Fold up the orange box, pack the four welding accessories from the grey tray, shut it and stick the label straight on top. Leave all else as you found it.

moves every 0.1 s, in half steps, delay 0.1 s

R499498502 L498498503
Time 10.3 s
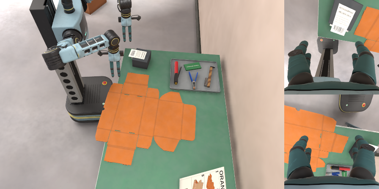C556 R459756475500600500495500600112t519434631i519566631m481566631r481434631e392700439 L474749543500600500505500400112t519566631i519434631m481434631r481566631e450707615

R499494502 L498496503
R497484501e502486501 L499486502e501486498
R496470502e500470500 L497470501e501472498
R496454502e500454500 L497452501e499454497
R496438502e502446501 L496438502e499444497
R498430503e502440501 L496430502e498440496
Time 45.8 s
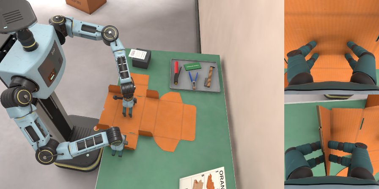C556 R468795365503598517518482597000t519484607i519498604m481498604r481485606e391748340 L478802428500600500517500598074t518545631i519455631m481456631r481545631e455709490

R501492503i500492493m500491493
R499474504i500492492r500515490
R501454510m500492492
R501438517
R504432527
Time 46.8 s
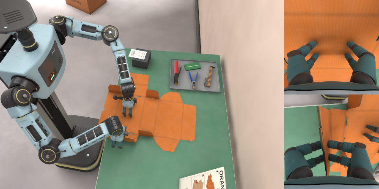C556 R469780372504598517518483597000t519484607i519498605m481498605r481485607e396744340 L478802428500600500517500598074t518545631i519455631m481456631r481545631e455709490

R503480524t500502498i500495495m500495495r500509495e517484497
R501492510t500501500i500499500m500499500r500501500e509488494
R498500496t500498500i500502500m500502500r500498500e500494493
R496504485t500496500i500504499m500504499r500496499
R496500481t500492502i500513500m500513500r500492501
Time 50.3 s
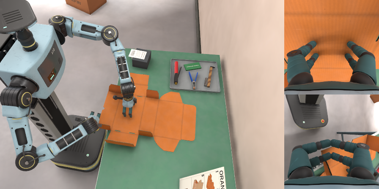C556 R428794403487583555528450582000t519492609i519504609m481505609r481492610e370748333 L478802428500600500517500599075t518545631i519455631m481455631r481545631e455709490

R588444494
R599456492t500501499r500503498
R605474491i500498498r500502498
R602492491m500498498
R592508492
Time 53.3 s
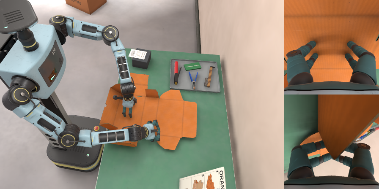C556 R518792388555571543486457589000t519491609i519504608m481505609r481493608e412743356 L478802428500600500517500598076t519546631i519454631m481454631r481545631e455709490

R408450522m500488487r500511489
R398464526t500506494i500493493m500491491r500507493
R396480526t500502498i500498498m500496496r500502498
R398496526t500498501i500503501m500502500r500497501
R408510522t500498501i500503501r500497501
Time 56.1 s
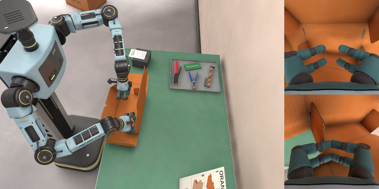C556 R488783394555571543487457589000t519493604i519504605m481504606r481494605e387750341 L472776434503596473520526594023t518521609i519481608m481482608r481519608e452696518

Rr500511493 L447472558468502498500
Rt500507497i500488491r500512492 L452490564468504498500r500501500
Rm500488490 L462514564468504498500
Rt500507496i500487490m500487489 L471536558468504498500
Rm500487489 L488544543475502498500
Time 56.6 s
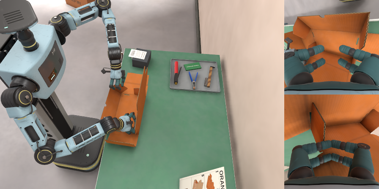C556 R488783394555571543487457589000t519494605i519504607m481504607r481494606e387750341 L463771445504588452523546586030t519523609i519477609m481477609r481523609e440698541

L506540523e481516518
Rr500513491 L530530506493500503500
Rt500508496i500486489m500486489 L553520490501500510500
L570518485503500517500
L579522483504500522500
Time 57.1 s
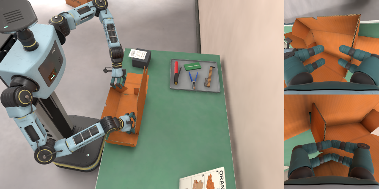C556 R488783395556572542487457589000t519494606i519504608m481504608r481494607e387750341 L465778450503582443523555580029t518522608i519477609m481477609r481523609e435702545

L579530483502500523500t500502501
L576540484501500520500t500504502
L559542484500500514500t500504503
L535538487t500505503
L513530487
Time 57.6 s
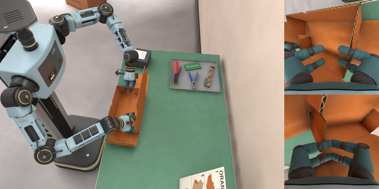C556 R488783395555572542487457589000t519495606i519504608m481504609r481494607e387750341 L480783447491583446516555582027t518521607i519477609m481477609r481523609e444706534

L499522483t500506503
L492516483497498501500t500506504
L492516487t500507504r500501501
hold
Lt501507504
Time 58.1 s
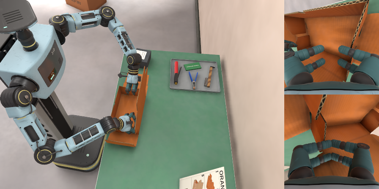C556 R488783394556571542487457589000t519495607i519504609m481504609r481494607e387750341 L482785444491584446515554583028t518521607i519477609m481477609r481522608e446708530

L492514497t501507505r500502502
hold
Lt499508505r500502503
Lr500503503
L492516502
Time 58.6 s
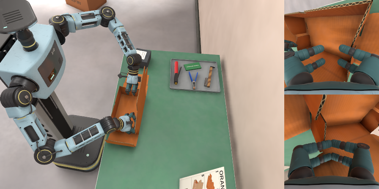C556 R488783394556572542487457589000t519495607i519504609m481504609r481494607e387750341 L482785443491584447515554583029t520522609i519477609m481477609r481522608e447708530

hold
R496496499501500503500t500507496i500487489m500487489r500512491 Lt501507504r500504503
R483470496502500508500t500497504i500498500m500498500r500502501
R469446489504500519500t500482510i500520509m500520509r500482510
R458438477505500535500t500474511i500532511m500531510r500472510 Lr500505503
R451446465507500548500t500474509i500532509m500532509r500471510
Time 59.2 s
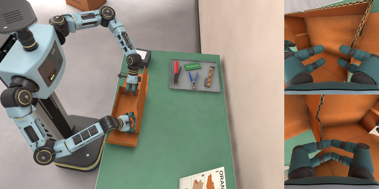C556 R486780394553573543488456589000t519490611i519507611m481506611r481491610e387749340 L482785443491584447515554583030t518523609i519477609m481477609r481521608e446707530

R449456458508500556500t500482504i500521504 Lr500506503
R448462455508500560500
R450464452509500562500
R454466443510498557500t500498500r500498500 Lr500506504
R457468421514498541500
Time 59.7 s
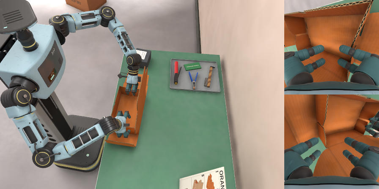C556 R476772386526584547505450587058t519463620i519537620m481537620r481463620e392743335 L482785443491584447515554583030t518523609i519477609m481477609r481522609e446707530

R461472397518498524500
R466476378522498510500
R472482380522500503500
R483488414517500499500
hold
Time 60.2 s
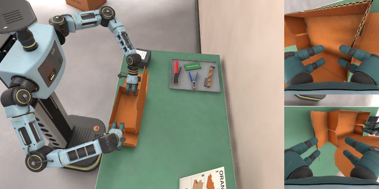C556 R468766367511581558514441580059t519462620i519537620m481538620r481462620e388737328 L482785443491584447515554583030t518523610i519477609m481477609r481523609e446707530

hold
Lt500507503
hold
hold
Lt501506503
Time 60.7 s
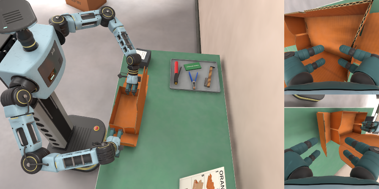C556 R467766361511579561513438577059t519462620i519538620m481538620r481462620e386736327 L482785443491584447515554583031t518524610i519477609m481477609r481523609e446707530

R501508496506500499500
R498528482521500497500
R497550469538498494500
R495566461549498492500 Lt498505502r500505503
R497578462549500492500
R499594473539500492500
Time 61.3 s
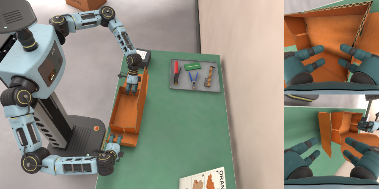C556 R466771357512568573511426567059t519462620i519538620m481538620r481462620e384739328 L482785443491584447515554583031t520524610i519477609m481477609r481523609e447707530

R498608492528500495500 Lt499504502
R502612516517500497500 Lt500504502
R505598542511502498500
R511566573e513532542 Lt500504502
R515534597e499534538 Lt500503502
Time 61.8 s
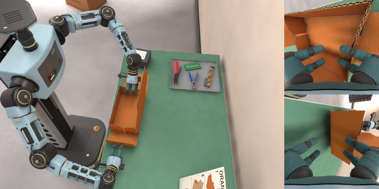C556 R466791356514550585508413550059t519462620i519538620m481538620r481462620e389744335 L482785443492584447516554583031t519524609i519477609m481477609r481523609e446707530

R517508610e491532535
R515490607
R513468588503500499500 Lt500504503
R510454572t500502500i500498500m500498500r500502500
R508448563492498502500t500505499i500492499m500492499r500507499 Lr500506503
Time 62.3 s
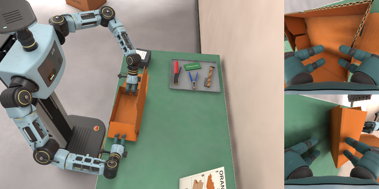C556 R470793374515549586508413548060t519462620i519538620m481538620r481462620e388750341 L482785443491584447515554583029t519523609i519477609m481477609r481523609e446707530

R508454563476500503500t500505499
R510464567459500507500t500504499m500494499
R510478572450500507500t500502499i500497499m500496499r500504499
R511492573444500508500t500502499
R510504564438500509500i500498498m500498498r500503498 Lt500506503
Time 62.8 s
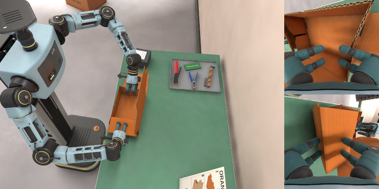C556 R471786386513563577510422562048t519467619i519531619m481532619r481468619e388749340 L482785443491584447515554583029t519522609i519477609m481477609r481523609e446707530

R507518548432500512500t500501499e556486521 Lt500506504
R504530529425500512500e560486528
R503544514420500511500
R501552503420500511500m500499500
R501556496425500512500t500502498i500498498m500498498r500503498
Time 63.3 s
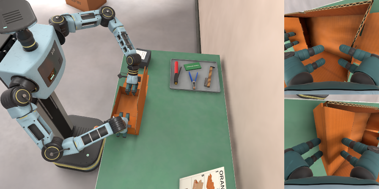C556 R473790394507591541515459590045t519469617i519529617m481530617r481470617e398746344 L482785443491584447515554583030t520523610i519477609m481477609r481523609e446707530

R499552490436500510500 Lr500505504
R501544488455500506500t500502498m500498498
R498532489473500504500t500502498i500497498m500497498r500502498 Lt499505503
R498520489t500502498r500502498
R497512491 Lt498506502
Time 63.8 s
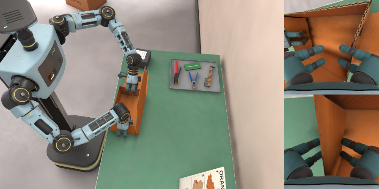C556 R472799392500600502516498599040t519471615i519528614m481528615r481473615e407744351 L482785444491584447515554583030t520523610i519477609m481477609r481523609e446707530

R498510489
R498510492
R498512492t500501500i500498500m500498500r500501500 Lt500505502
R499514494i500497499m500497499r500502499 Lt501504502
Rt500502499i500496499m500496499r500503499
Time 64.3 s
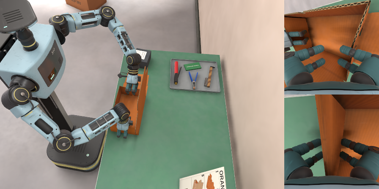C556 R472801391500600500516500599038t519473614i519527613m481527614r481474614e407744351 L482785444492584447516554583031t517524609i519477609m481477609r481522609e446707530

Rt500502499i500495499m500495499r500503499 Lr500507504
Rt500502499i500495499m500495499r500503499 Lt501503503
Rt500504497i500493497m500493496r500505496
Rt500504497i500493496m500493496r500506496
Rt500505495i500492494m500492493r500506494
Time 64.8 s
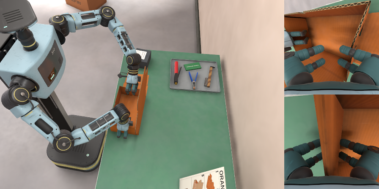C556 R472802391500600500516500599032t519476612i519524612m481524612r481478612e407745351 L482785444492584447516554583030t517523609i519477609m481477609r481522609e446707530

Rt500510494i500486491m500487491r500510492
Rm500487492 Lr500508504
Ri500487492m500487492r500507495 Lt502504503
Rr500507496
Rt500503498i500489493
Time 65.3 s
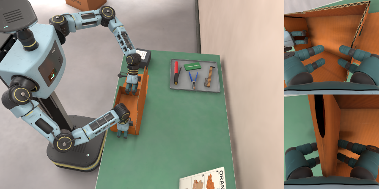C556 R472802391500600499516501599017t519485606i519518609m481518609r481485606e407745352 L482785444492584447515554583030t518523609i519477609m481477609r481523609e446707530

Ri500489493m500490493r500508495
Rt500504497i500489492m500489492r500508494
Ri500489492r500509494 Lt499506503
Rt500505497i500489492m500489492
Rt500505496i500488491m500489491r500510493 Lr500505503
